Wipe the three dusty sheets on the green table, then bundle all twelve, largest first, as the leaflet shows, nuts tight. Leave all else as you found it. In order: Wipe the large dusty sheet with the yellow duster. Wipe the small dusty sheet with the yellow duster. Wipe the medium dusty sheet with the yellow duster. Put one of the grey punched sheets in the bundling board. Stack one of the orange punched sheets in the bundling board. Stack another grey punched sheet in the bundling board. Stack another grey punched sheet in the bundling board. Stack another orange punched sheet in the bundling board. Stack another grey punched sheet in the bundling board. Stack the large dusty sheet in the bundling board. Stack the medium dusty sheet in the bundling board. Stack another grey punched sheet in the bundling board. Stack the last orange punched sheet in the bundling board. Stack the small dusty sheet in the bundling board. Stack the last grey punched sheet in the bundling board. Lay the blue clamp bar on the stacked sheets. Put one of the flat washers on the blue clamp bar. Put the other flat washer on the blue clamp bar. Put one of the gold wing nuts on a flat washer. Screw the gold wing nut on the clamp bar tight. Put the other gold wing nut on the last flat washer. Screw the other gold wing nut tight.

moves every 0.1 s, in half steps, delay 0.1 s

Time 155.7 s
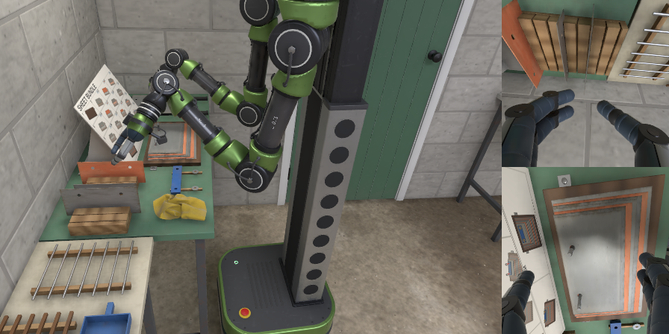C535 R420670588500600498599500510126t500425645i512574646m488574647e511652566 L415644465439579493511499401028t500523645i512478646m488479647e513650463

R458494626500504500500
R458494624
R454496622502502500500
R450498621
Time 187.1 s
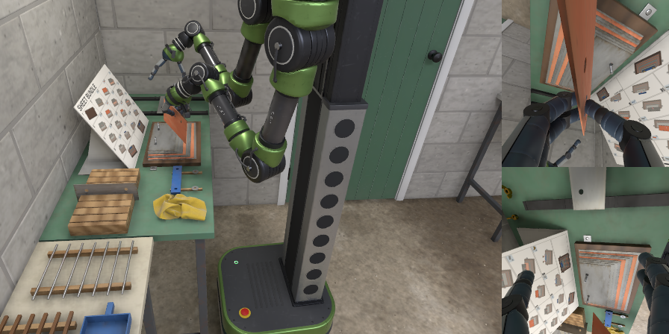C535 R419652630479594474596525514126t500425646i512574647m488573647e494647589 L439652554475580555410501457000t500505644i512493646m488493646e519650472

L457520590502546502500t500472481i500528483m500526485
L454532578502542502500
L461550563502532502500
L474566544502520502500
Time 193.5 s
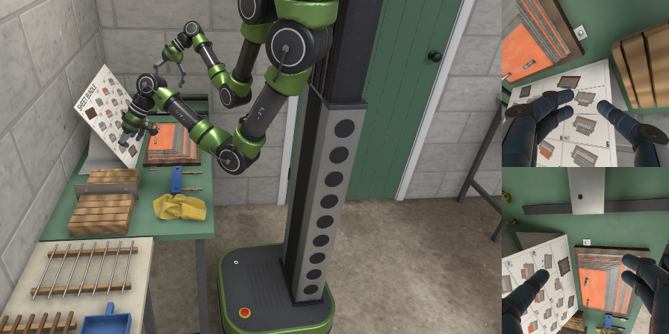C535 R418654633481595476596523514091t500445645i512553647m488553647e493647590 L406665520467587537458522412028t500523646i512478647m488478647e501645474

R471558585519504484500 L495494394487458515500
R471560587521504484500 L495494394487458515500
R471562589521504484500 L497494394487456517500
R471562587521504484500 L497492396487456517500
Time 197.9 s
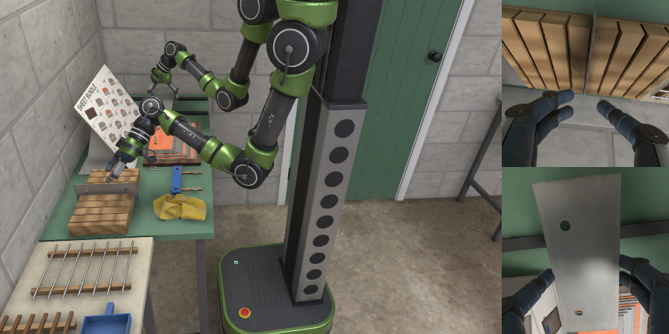C535 R411677633501600500600499509074t500454646i512546647m488546647e492648583 L403670478439579495511503401028t500523646i512478647m488478647e511649465

R521484368
R521484368
R521486368
R519488370
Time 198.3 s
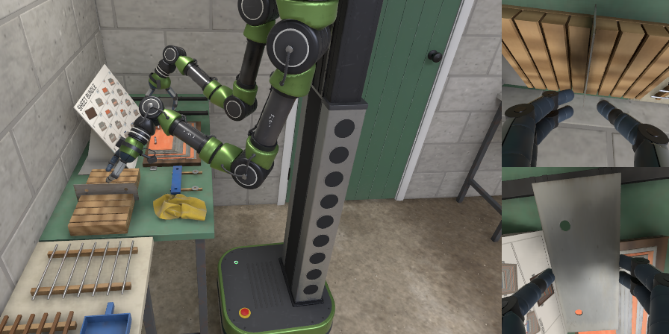C535 R415675611502600500600498509074t500454646i512546647m488546647e501651572 L403670478439579495511502401028t500523646i512478647m488478647e511649465

R519490370500498502500
R518492372
R518496376500498504500
R514508401
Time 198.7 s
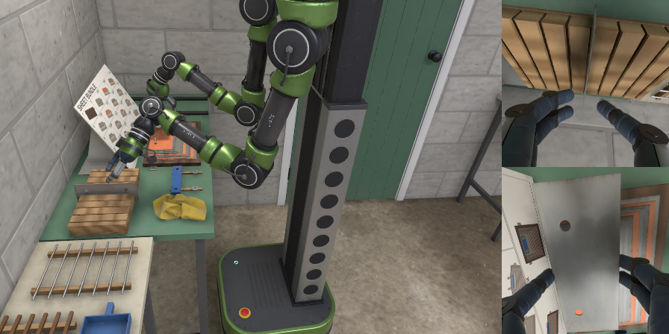C535 R417674591501600500600499510074t500454646i512546647m488546647e510652566 L403670478439579495511502401028t500523646i512478647m488478647e511649465

R511528437500498502500
R506536471
hold
R502510498
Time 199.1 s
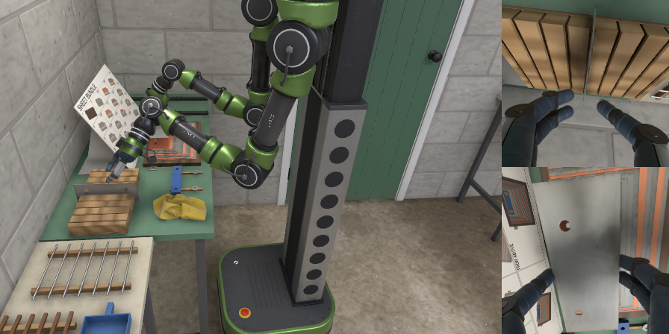C535 R419676575500600501599500511074t500454646i512546647m488546647e516652564 L403670478439579495511503401028t500523646i512478647m488478647e511649465

hold
hold
hold
R504502500496500502500
R504508500494500502500
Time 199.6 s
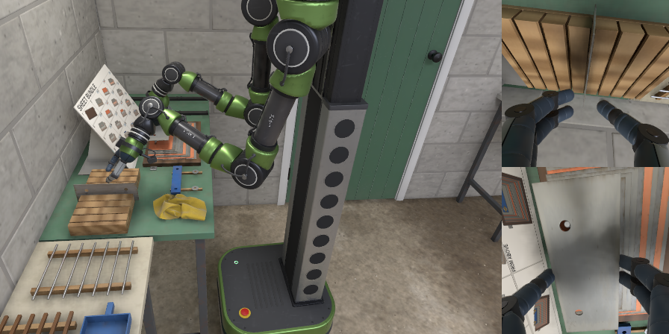C535 R419679575500600500599500511074t500454646i512546647m488546647e517652564 L403670478439579495511503401028t500523646i512478647m488478647e511649465

R504510502
R504510500
R502510500
R502510500
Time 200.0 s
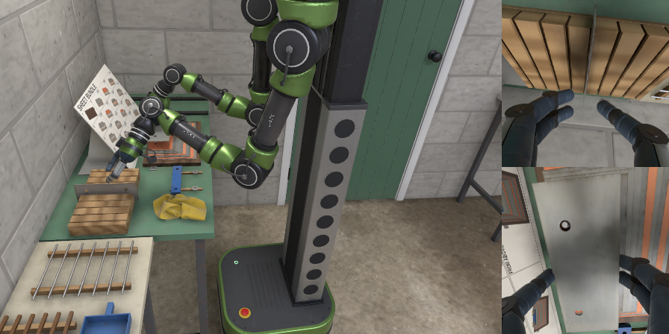C535 R419681575499600498599501511074t500454646i512546647m488546647e518652564 L403670478439579495511503401028t500523646i512478647m488478647e511649465

R502506500
hold
hold
R502498498
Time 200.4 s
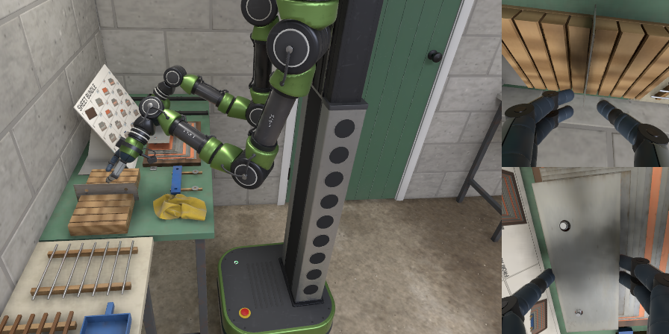C535 R419683575499600498599501511074t500454646i512546647m488546647e519652564 L403670478439579495511503401028t500523646i512478647m488478647e511649465

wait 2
R502502500
R502508500
R502514500
R502514498
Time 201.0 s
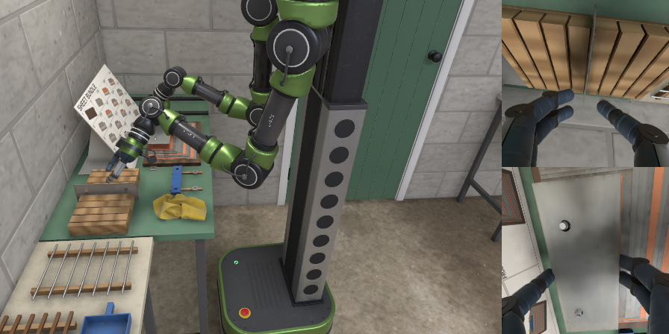C535 R419684575499600498599501511074t500454646i512546647m488546647e519652564 L403670478439579495511503401028t500523646i512478647m488478647e511649465

R504510498
hold
hold
hold
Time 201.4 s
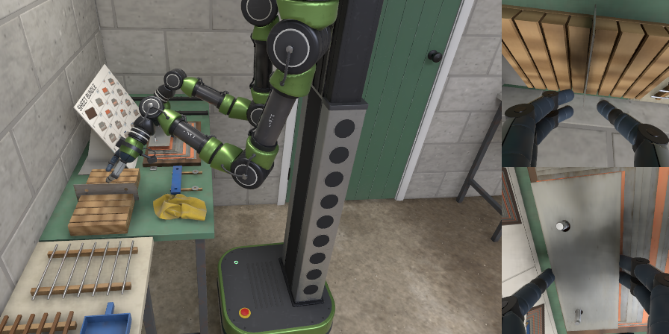C535 R419686575499600498599501511074t500454646i512545647m488546647e520652564 L403670478439579495511503401028t500523646i512478647m488478647e511649465

R502500500t500503500i500497500m500498500
Rt500499500i500501500m500499500
Rt500499500i500502500m500502500
Rt500498500i500503500m500503500
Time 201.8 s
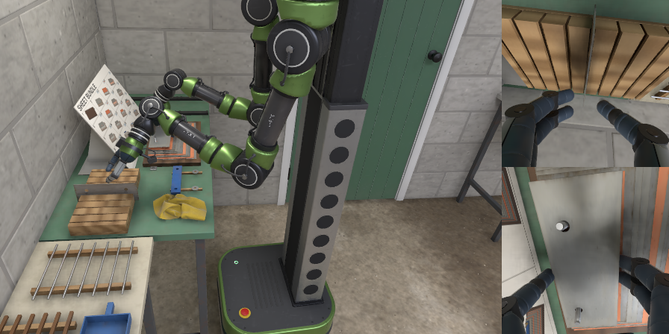C535 R419686575499600498599501511076t500452646i512545646m488546647e520652564 L403670478439579495511503401028t500523646i512478647m488478647e511649465

Rt500497500i500505500m500505500
Rt500492500i500510500m500508500
Rt500484500i500520500m500515500
Rt500478500i500523500m500520500
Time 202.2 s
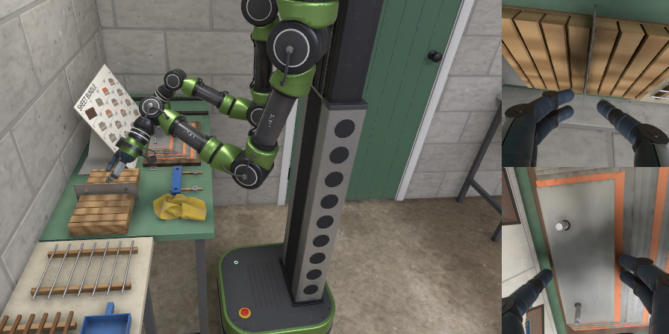C535 R419686575499600498599501511088t500448646i512552647m488553647e520652564 L403670478439579495511503401028t500523646i512478647m488478647e511649465

Ri500517500m500514500
Rt500488499i500510499m500511499
Ri500503500
hold
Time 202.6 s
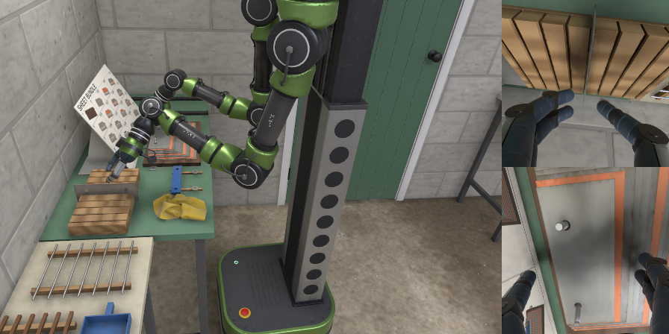C535 R419686575499600498599501511126t500427646i512573646m488570647e520652564 L403670478439579495511503401028t500523646i512478647m488478647e511649465

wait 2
R502488498
R502466498
R502444500
R502428500
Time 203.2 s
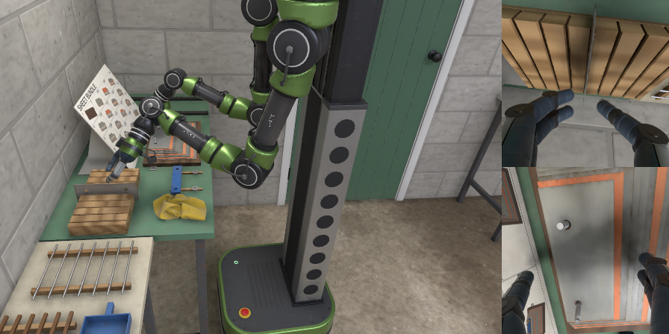C535 R419685575499600498599501511126t500425645i512574647m488574646e519652564 L403670478439579495511503401028t500523646i512478647m488478647e511649465

R501420516498500502500
R501418542494498504500
R502426574491498507500
R502440598489496509500
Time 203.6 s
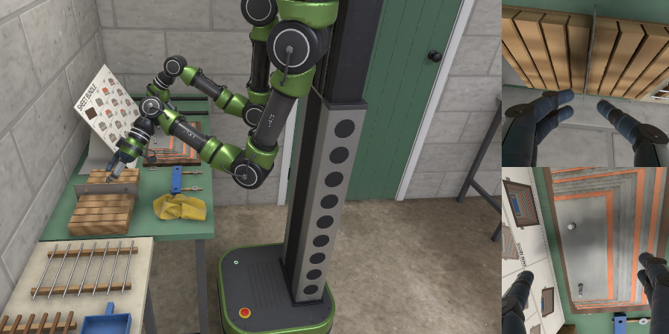C535 R419671577498600497599503511126t500425645i512574647m488574646e515652564 L403670478439579495511503401028t500523646i512478647m488478647e511649465

R501454614487496511500
R502460622487496513500
R502462624485496513500
R502462624485498513500
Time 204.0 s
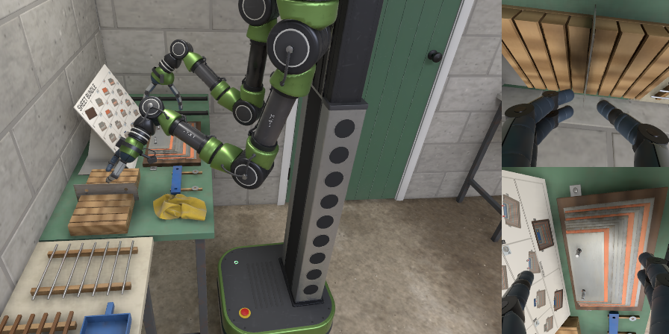C535 R419662596491599489599510513126t500425645i512574647m488574646e507652568 L403670478439579495511503401028t500523646i512478647m488478647e511649465

R502462622485498513500
R502462620487496513500
R503464610489496513500
R504470594491498511500
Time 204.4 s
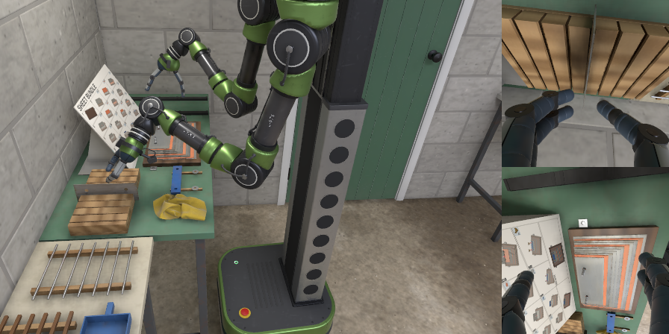C535 R419656617484596479597519513126t500425645i512574647m488574646e499650579 L403670478439579495511503401028t500523646i512478647m488478647e511649465

R503478566493498507500
R503488536
hold
hold
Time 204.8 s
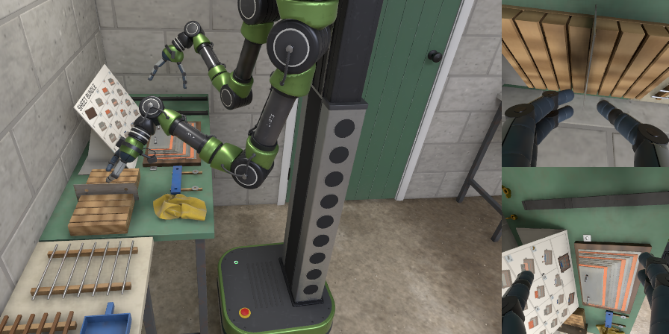C535 R419652630479594474596525514126t500425645i512574647m488574646e494647589 L403670479439579495511503401028t500523646i512478647m488478647e511649465

R502496498
hold
hold
hold
L494516499498498500500t500495500i500505500m500505500
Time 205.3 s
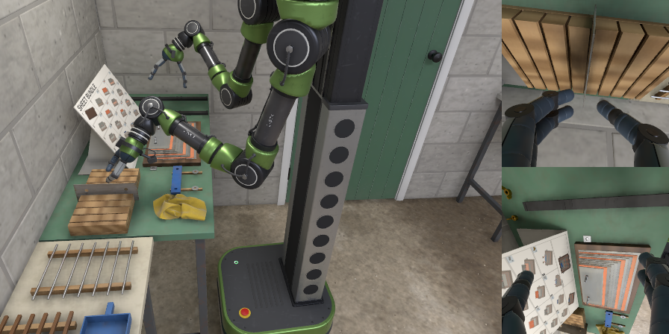C535 R419652630479594474596525514126t500425645i512574647m488574646e494647589 L403670478439579495511503401028t500523646i512478647m488478647e511649465

L486532497
L480546498496498500500t500495500i500505500m500505500
L478550496t500497499i500503499m500502499
L478548496496500502500t500489496i500509497m500509497
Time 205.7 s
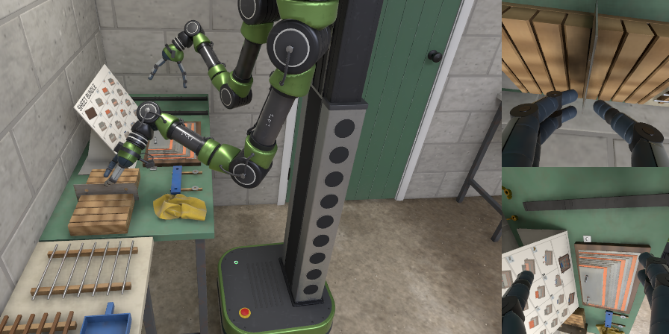C535 R419652630479594474596525514126t500425645i512574647m488574646e494647589 L400676478439579493512501401019t500518646i512482647m488483647e510649466

L480544496t500496499i500503499m500503499
L488530497t500491497i500507498m500507498
L494514499498500500500t500504502i500497502m500497502
Li500498502m500497502
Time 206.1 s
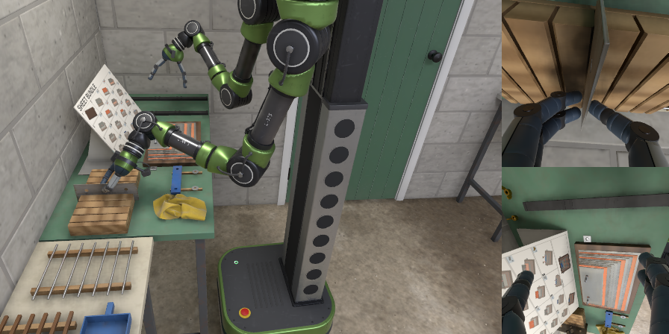C535 R419652630479594474596525514126t500425645i512574647m488574646e494647589 L396683478439578492512500401005t500510643i512488645m488489645e508649466

hold
hold
Lt500496501i500505500m500505500
Li500506500
Lt500495500i500506500m500505500
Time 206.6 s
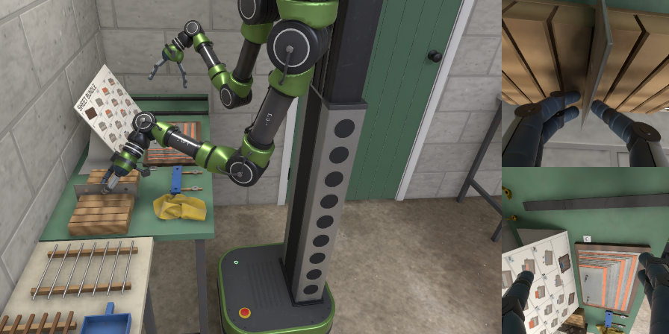C535 R419652630479594474596525514126t500425645i512574647m488574646e494647589 L396683478439579491512499401012t500515645i512486647m488486647e507648466

Lt500494500i500506500m500505500
Lt500494500i500506500m500505500
Lt500495500m500505500
Lt500488494i500511495m500509496
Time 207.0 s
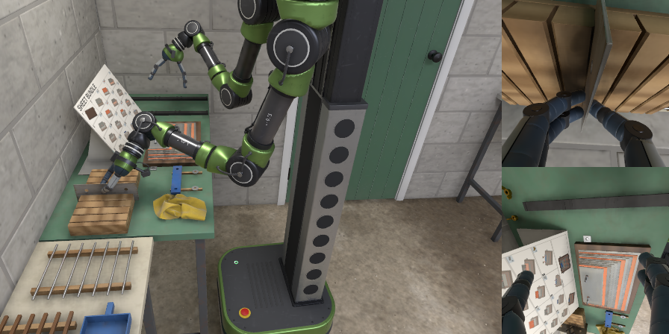C535 R419652630479594474596525514126t500425645i512574647m488574646e494647589 L396683478439579491512499401000t500509646i512492648m488492647e507648466

Lt500477484i500520488m500518489
L502486498t500468476i500527482m500525484
L502460498t500470478i500526484
L506432500t500470479i500527484
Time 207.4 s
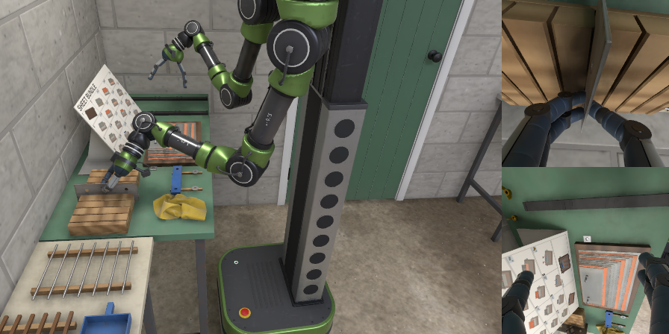C535 R419652630480594474596525514126t500425645i512574647m488574646e494647589 L396683478439579492512499401000t500507644i512494646m488494646e507648466

L510410499m500525486
L525406512500508500500
L547412532500520500500
L565428555500534500500
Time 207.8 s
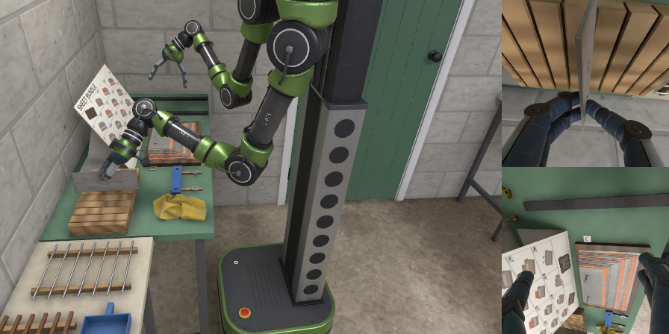C535 R419652630479594474596525514126t500425645i512574647m488574646e494647589 L398670478439579492511499401000t500506644i512494646m488494646e507648467

L576442570500542500500
L575454578500544500500
L571466584500546500500
L564476591502546500500
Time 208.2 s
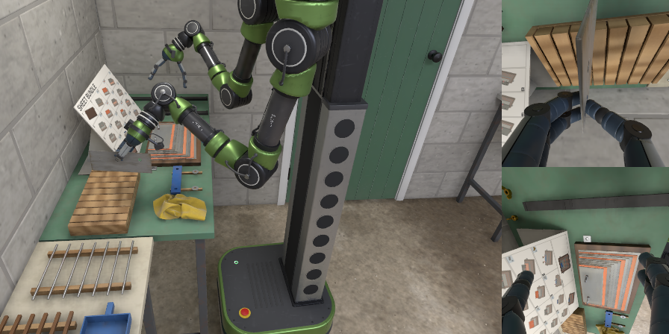C535 R419652630479594474596525514126t500425645i512574647m488574646e494647589 L409659490439579506489499401000t500506644i512494646m488494646e514650466

L556482598502546500500
L548486600502546500500
L543490603500548498500
L537496605500548500500
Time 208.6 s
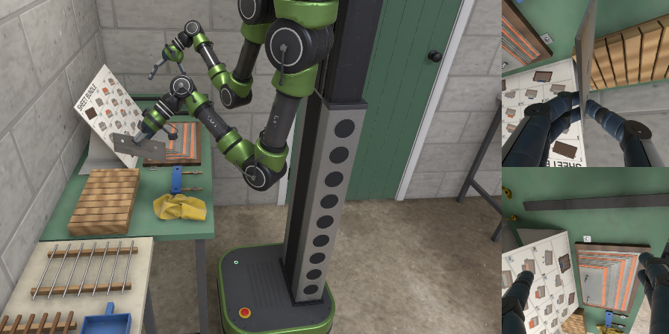C535 R419652630480594474596525514126t500425645i512574647m488574646e494647589 L418656504442579520466499406000t500506644i512494646m488494646e520651465

L533500608502546500500
L527504608502546500500t500471481
L521506609502546500500
L515508607502548500500
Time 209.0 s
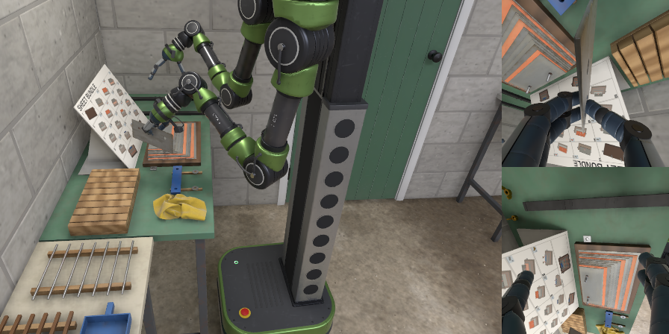C535 R419652630480594474596525514126t500425645i512574647m488574646e494647589 L425656526451579537439499421000t500506644i512494646m488494646e520651467

L511510605502548500500
L506510602502546500500
L502508598502546500500
L498508595502546500500
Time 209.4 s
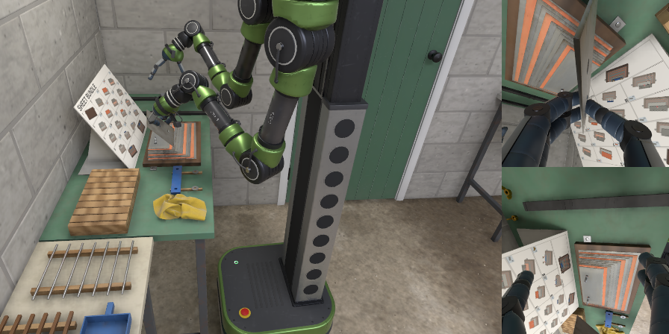C535 R419652630480594474596525514126t500425645i512574647m488574646e494647589 L427657543462579548421500438000t500506644i512494646m488494646e517650472

L493508589502548502500
L491506583502546502500
L486504575502546502500
L486514567502542500500
